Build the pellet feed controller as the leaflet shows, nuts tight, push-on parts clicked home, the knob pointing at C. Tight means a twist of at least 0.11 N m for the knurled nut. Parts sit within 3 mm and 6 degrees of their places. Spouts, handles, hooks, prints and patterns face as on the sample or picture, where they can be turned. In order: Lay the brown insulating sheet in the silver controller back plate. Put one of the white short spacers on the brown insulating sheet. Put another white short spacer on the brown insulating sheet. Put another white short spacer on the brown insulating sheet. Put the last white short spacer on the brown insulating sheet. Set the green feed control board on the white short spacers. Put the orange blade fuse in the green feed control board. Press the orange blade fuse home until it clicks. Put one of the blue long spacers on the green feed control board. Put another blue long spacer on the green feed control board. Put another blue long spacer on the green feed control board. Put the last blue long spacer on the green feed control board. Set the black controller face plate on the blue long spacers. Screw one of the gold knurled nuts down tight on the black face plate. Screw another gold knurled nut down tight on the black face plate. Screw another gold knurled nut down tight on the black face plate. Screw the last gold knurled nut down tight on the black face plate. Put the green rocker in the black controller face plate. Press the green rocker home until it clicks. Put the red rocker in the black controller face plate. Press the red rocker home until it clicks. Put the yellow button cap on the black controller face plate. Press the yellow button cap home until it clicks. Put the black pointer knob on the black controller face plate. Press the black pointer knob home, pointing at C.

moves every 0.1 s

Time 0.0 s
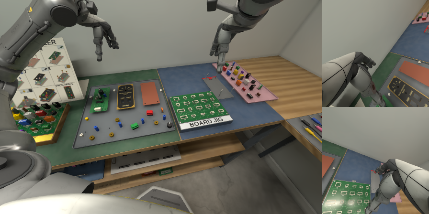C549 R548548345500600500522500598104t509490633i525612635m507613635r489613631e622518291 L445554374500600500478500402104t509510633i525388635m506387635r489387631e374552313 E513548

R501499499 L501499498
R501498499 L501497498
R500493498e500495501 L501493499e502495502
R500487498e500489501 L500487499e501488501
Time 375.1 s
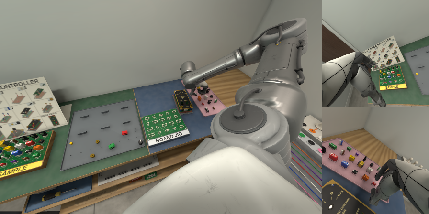C549 R561634396499600500597500525014t516529622i518572623m507547580r489544571e596535347 L350554274500600500563500423104t509510633i525388635m506387635r489387631e353553181 E461548

B496488508
hold
hold
hold
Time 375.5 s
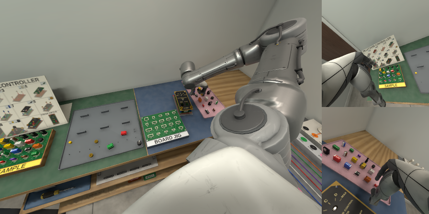C549 R561634395500600500597500525014t516529622i518572623m507547580r489544571e598535347 L350555274500600500563500423104t509510633i525388635m506387635r489387631e355553181 E461548

hold
hold
hold
hold
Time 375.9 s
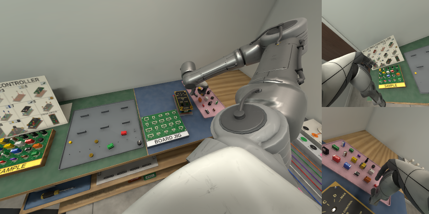C549 R562634395500600500597500525014t516529622i518572623m507547580r489544571e598535346 L351554274500600500563500423104t509510633i525388635m506387635r489387631e354553181 E461548

hold
hold
Re495497503
Re492491504
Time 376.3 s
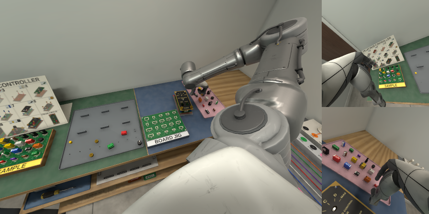C549 R562634395500600500597500525014t516529622i518572623m507547580r489544571e598534347 L351554274500600500563500423104t509510633i525388635m506387635r489387631e355553181 E461548

Re492490504
Re492491504
Re490490505
Re489489505
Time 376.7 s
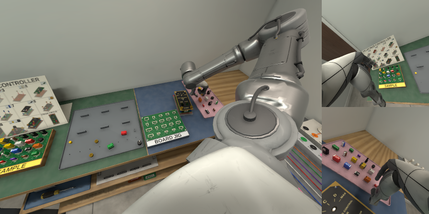C549 R562634395500600500597500525014t516529622i518572623m507547580r489544571e595530348 L351554274500600500563500423104t509510633i525388635m506387635r489387631e354553181 E461548

Re489489505
Re488489505
Re488490505
hold
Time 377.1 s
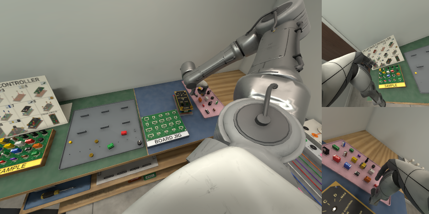C549 R562634395500600500597500525014t516529622i518572623m507547580r489544571e591525350 L351554274500600500563500423104t509510633i525388635m506387635r489387631e354553181 E461548

hold
hold
R498499498500499500500
R487499495500495500500
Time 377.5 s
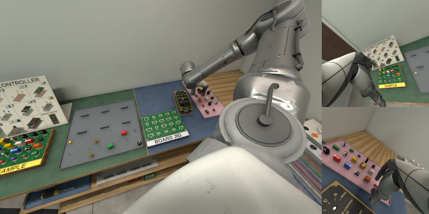C549 R561634395500600500596500526014t516529622i518573623m507547580r489544571e590524350 L351554274500600500563500423104t509510633i525388635m506387635r489387631e354553181 E461548

R473500492500490500500e493508507
R461500489500486500500e491513509
R454500486500483500500e487515511
R451500486500482500500
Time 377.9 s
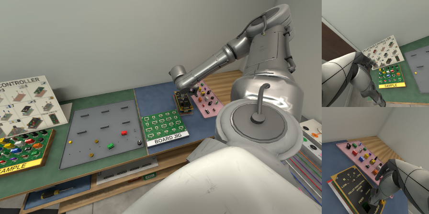C549 R543634391500600500588500547014t516529622i518572623m507547580r489544571e587529353 L351554274500600500563500423104t509510633i525388635m506387635r489387631e355553181 E461548

R451500486500482500500
R451500485500481501500
R453500484500481501500
R454500483500482501500e470503513
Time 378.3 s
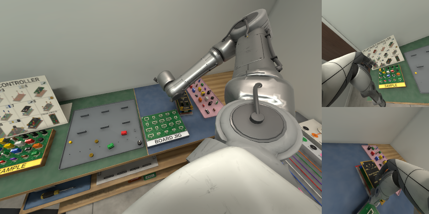C549 R523635384500600500572500569014t516529622i518572623m507547580r489544571e577532359 L351554274500600500563500423104t509510633i525388635m506387635r489387631e355553181 E461548

R454499483500482501500
R454499482500482500500
R455500482500482500500
R455500482500481501500
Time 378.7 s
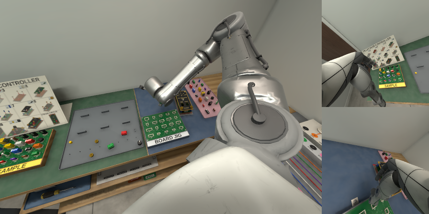C549 R503635377501600500551499586014t516529622i518572623m507547580r489544571e564535364 L351555274500600500563500423104t509510633i525388635m506387635r489387631e355553181 E461548

R456500481500481501500e467506507
R457500480500482501500e465504506
R457500480499482501500e467503505
R458500480499482501500e467505503
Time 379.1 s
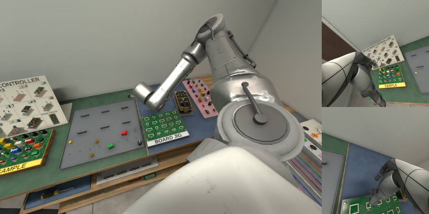C549 R483635369500600500525500597014t516529622i518572623m507547580r489544571e550537366 L351555274500600500563500423104t509510633i525388635m506387635r489387631e355553181 E461548

R459500479500482500500e468505503
R459500478500481500500e467506501
R460500478500481501500e469504500
R461500477500482501500
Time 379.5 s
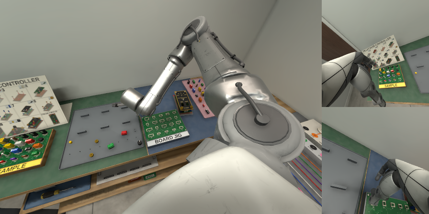C549 R466636360501600500497500600014t516529622i518573623m507547580r489544571e536538367 L351554274500600500563500423104t509510633i525388635m506387635r489387631e355553181 E461548

R461500476500482501500
R462500476500482501500e471505497
R463500476500481501500e470502495
R464500475499481501500e471501494
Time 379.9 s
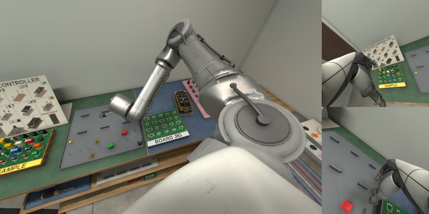C549 R448636349500600500470500595014t516529622i518572623m507547580r489544571e523540366 L351555274500600500563500423104t509510633i525388635m506387635r489387631e355553181 E461548

R464500475499482501500
R464500474500482501500
R464500474500482501500e471503491
R465500473500482500500e472501491
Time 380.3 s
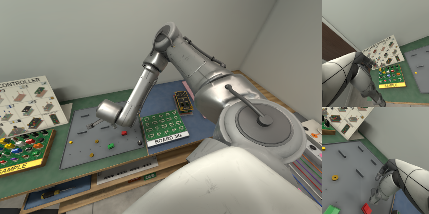C549 R432637338500600500446500584014t516529622i518572623m507547580r489544571e510541362 L351555274500600500563500423104t509510633i525388635m506387635r489387631e355553181 E461548

R466500472500481500500e473501490
R466499471500481501500e475503490
R467500472499482501500e475502489
R471507474499484501500e477508489
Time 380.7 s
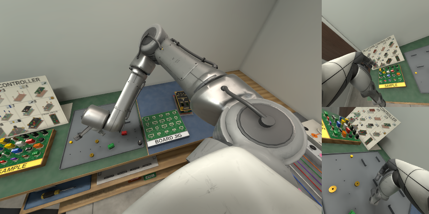C549 R417638326501600500425501566014t516529622i518573623m507547580r489544571e498542358 L351555274500600500563500423104t509510633i525388635m506387635r489387631e355553181 E461548

R475513477500486501500e479513490
R484519485500490501500
R492519494499495501500
R499513498
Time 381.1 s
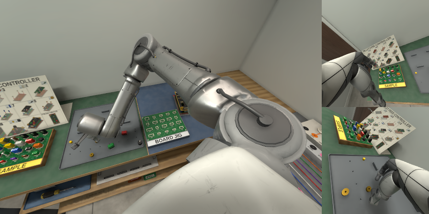C549 R411645320501600500417501556014t516529622i518572623m507547580r489544571e492547354 L351555274500600500563500423104t509510633i525388635m506387635r489387631e356553181 E461548

hold
hold
R502499500
hold
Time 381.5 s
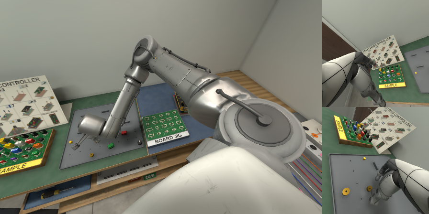C549 R411645320500600500417500556014t516529622i518572623m507547580r489544571e492549354 L351554274500600500563500423104t509510633i525388635m506387635r489387631e355553181 E461548

hold
R502499501
R503500502
hold
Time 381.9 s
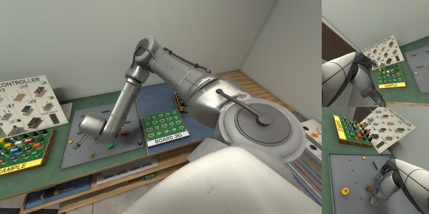C549 R411646321500600500417500556014t516529622i518572623m507547580r489544571e492549355 L351554274500600500563500423104t509510633i525388635m506387635r489387631e355553181 E461548

hold
hold
R501509501
R500518502
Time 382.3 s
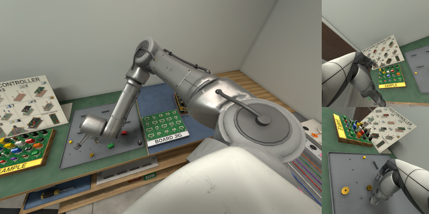C549 R411648321500600500417500556014t516529622i518572623m507547580r489544571e492550355 L351554274500600500563500423104t509510633i525388635m506387635r489387631e355553181 E461548

R501520501e497516497
R502517500e497513497
R502513499e497511497
R501509500
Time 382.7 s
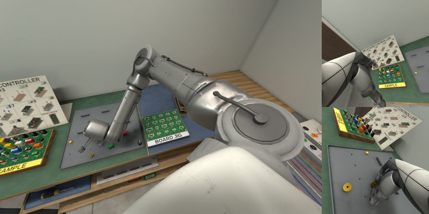C549 R411656321500600500417500556014t516529622i518572623m507547580r489544571e492556354 L351555274500600500563500423104t509510633i525388635m506387635r489387631e355553181 E461548

R501504500
hold
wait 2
Rt500503500i500497500
Rt501505500i501496500
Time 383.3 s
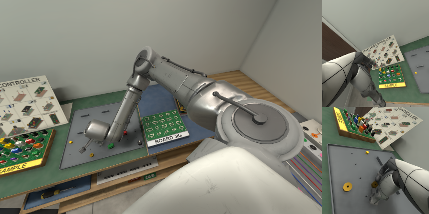C549 R411656321500600500417500556012t516530622i518571623m507547580r489544571e492558354 L351555274500600500563500423104t509510633i525388635m506387635r489387631e355553181 E461548

Ri501496500
Rt501505500i501496500
Rt501505500i500496500
Rt501505500i500496500
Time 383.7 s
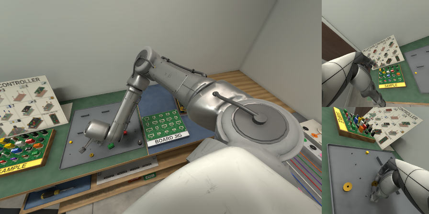C549 R411656321500600500417500556006t517535623i518568624m507547580r489544571e492558354 L351555274500600500563500423104t509510633i525388635m506387635r489387631e355553181 E461548

Rt500502499i500499499
Rt500504498i500496498m500500498r500500498
Rt500507497i501493496m500500496r500500497
Rt500507498r500500497
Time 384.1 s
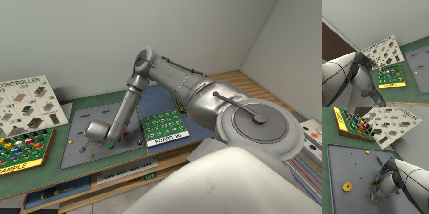C549 R411656321500600500417500556004t517536622i518567623m507547578r489544569e492558354 L351555274500600500563500423104t509510633i525388635m506387635r489387631e355553181 E461548

Rt500507498i501492497m500500497r500500497
Rt500507498i501493498m500500497r500500497
Rt500507498m500500497r500500497
Rt500507498m500500497r500500497
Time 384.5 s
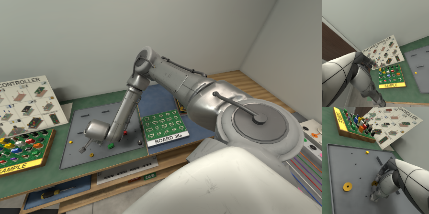C549 R411656321500600500417500556004t517536622i518567623m507547574r489544565e492558354 L351555274500600500563500423104t509510633i525388635m506387635r489387631e355553181 E461548

Rt500507498m500500497r500501497
R501496500t500507498m500500497r500501497
R501491500t500507498m500500497
R502485500t500507498m500500497r500501498
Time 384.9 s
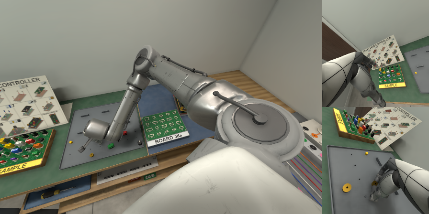C549 R411654321500600500417500556004t517536622i518567623m507547570r489545562e492556354 L351555274500600500563500423104t509510633i525388635m506387635r489387631e355553181 E461548

R502478500t500507498m500501497
R504470502501499500500t500507498r500501499e504476504
R510462505501497500500t500507498r500501499e510465507
R520464513500494500500t500507498e524467512
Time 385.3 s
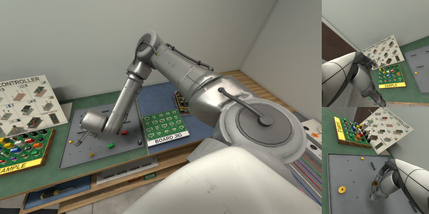C549 R413640323500600501416499554005t517537622i518567623m507548568r489546560e495546356 L351554274500600500563500423104t509510633i525388635m506387635r489387631e356553181 E461548

R533477522500490500500t499507498e540475518
R542491528499488500500t499506498e551486520
R545497530499487500500t499506498e555490518
R546500531500487499500t499507498
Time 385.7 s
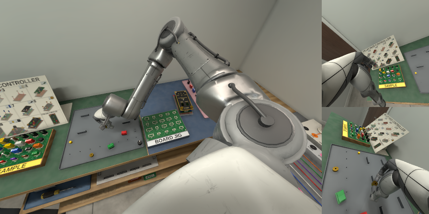C549 R430636335499600500407499538005t517536622i518567623m507548568r489546560e515538364 L351554274500600500563500423104t509510633i525388635m506387635r489387631e355553181 E461548

R545500530500487499500t499507498
R544500530499487500500t499507498
R545500530499486500500t499507498e551491502
R545500530500486500500t499507498e547488499
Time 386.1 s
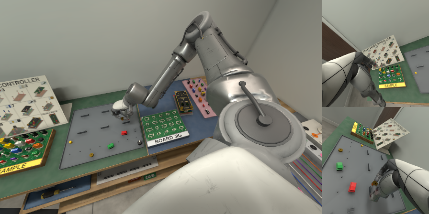C549 R449636348500600500402499518005t517536622i518567623m507548568r489546560e539535367 L351554274500600500563500423104t509510633i525388635m506387635r489387631e355553181 E461548

R544499530500487500500t499506498
R544500530499487499500t499506498
R544500530499487499500t499507498
R544499530500487500500t499507498
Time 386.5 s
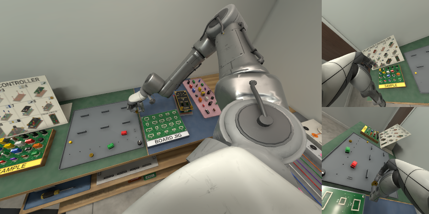C549 R467637361500600500400500499005t517536622i518567623m507548568r489546560e558530364 L351554274500600500563500423104t509510633i525388635m506387635r489387631e355553181 E461548

R544499530500487500500t499507498
R544499531500487499500t499506498
R543499531500487499500t499506498
R543500530500487500500t499507498e518504495
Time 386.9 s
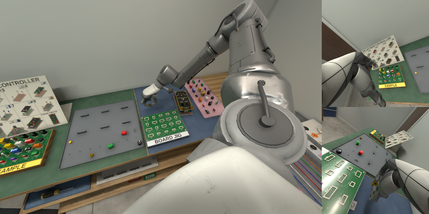C549 R486636374499600500402499479005t517536622i518567623m507548568r489546560e569527361 L351554274500600500563500423104t509510633i525388635m506387635r489387631e355553181 E461548

R543500529500487500500t499507498e522513495
R544500530499487499500t499506498e519517496
R544500530499487499500t499506498e517518496
R544500530500487499500t499506498
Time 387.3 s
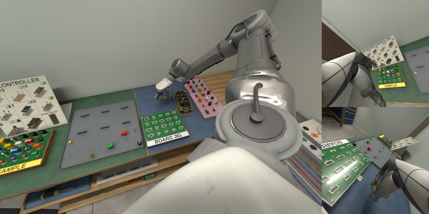C549 R505637387499600500408499460005t517536622i518567623m507548568r489546560e579533358 L351554274500600500563500423104t509510633i525388635m506387635r489387631e355553181 E461548

R543499529500487499500t499507498
R541498529500487499500t499506498
R541499529500487500500t499506498
R542500530500487500500t499506498
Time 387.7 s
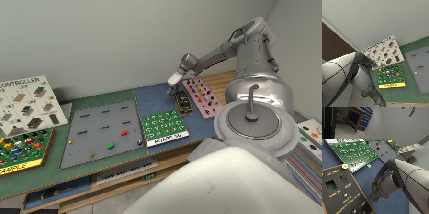C549 R524637400499600500418499443005t517536622i518567623m507548568r489546560e580537358 L351554274500600500563500423104t509510633i525388635m506387635r489387631e355553181 E461548

R542500530500487499500t499506498
R540500528500487499500t499506498i502492497
R536500526501488499500t498506498
R529503521501490499500t498506498
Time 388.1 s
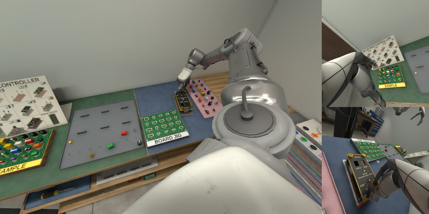C549 R541637412499600500430499429005t517536622i519566623m507548568r489546560e576545360 L351554274500600500563500423104t509510633i525388635m506387635r489387631e354553180 E461548

R519508514500493499500t499507498i501493497
R510509507500496499500t499507498
R502505502t499507498
Rt499507498
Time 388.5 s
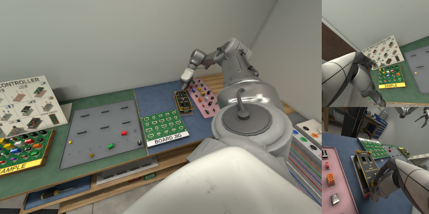C549 R546640415500600499433499425005t517536622i519566623m507548568r489546560e572553362 L351554274500600500563500423104t509510633i525388635m506387635r489387631e355553180 E461548

R499498498501500500500t499507498
Rt499507498
R499499499t499507498
R499501499t499507498
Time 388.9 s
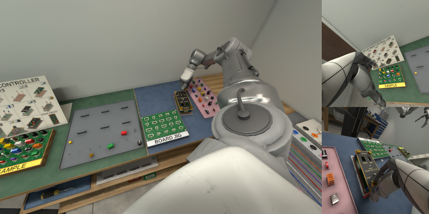C549 R545640415500600500433500425005t517536622i519566623m507548568r489546560e572553362 L351554274500600500563500423104t509510633i525388635m506387635r489387631e354553181 E461548

R499504500t499507498
R499505500t499507498
R499505499t499507498
R500503497t499507498
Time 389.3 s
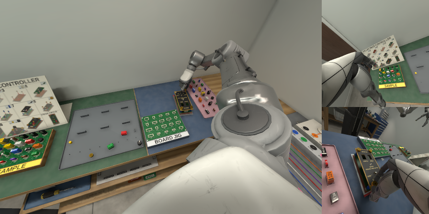C549 R545643416500600500433500425005t517536622i519566623m507548568r489546560e571555362 L351554274500600500563500423104t509510633i525388635m506387635r489387631e355553180 E461548

R500501496t499507498
R500500497t499507498
R499499498t499507498
R498500499t499507498
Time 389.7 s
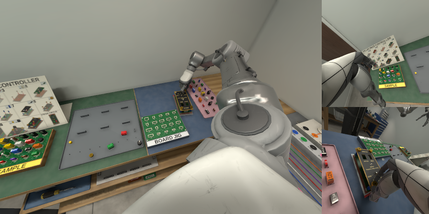C549 R545643415500600500433500425005t517536622i519566623m507548568r489546560e571555362 L351554274500600500563500423104t509510633i525388635m506387635r489387631e355553181 E461548

Rt499507498
R500499499t499507498
R501499499t499507498
R501500499t499507498
